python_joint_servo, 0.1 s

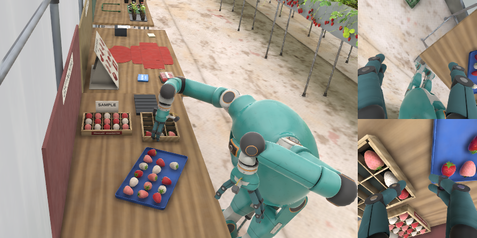R joints 72 78 -27 126 88 -106 8, 432 -274 71, 12 -4 -99, 57 82 4, 46, tips 0 -32 145, 12 31 147, -12 31 146. L joints 140 111 -87 111 -66 110 -21, 376 412 226, 0 0 -100, 59 -81 0, 126, tips 0 75 145, 12 -74 147, -12 -74 147. Torso joints 395. Camera 905 1157 1027, -32 -81 -50, -94 32 8
right.servo_j([1.260, 1.359, -0.474, 2.203, 1.540, -1.845, 0.134])
right.gripper.move(0.046)
right.move_thumb(0.000, -0.032, 0.145)
right.move_index(0.012, 0.031, 0.147)
right.move_middle(-0.012, 0.031, 0.146)
left.servo_j([2.442, 1.935, -1.516, 1.936, -1.144, 1.912, -0.365])
left.gripper.move(0.126)
left.move_thumb(0.000, 0.075, 0.145)
left.move_index(0.012, -0.074, 0.147)
left.move_middle(-0.012, -0.074, 0.147)
torso.move(0.395)

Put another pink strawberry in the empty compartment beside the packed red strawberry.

right.servo_j([1.528, 1.238, -0.754, 2.037, 1.562, -1.821, 0.202])
left.servo_j([2.443, 1.936, -1.514, 1.936, -1.143, 1.913, -0.365])
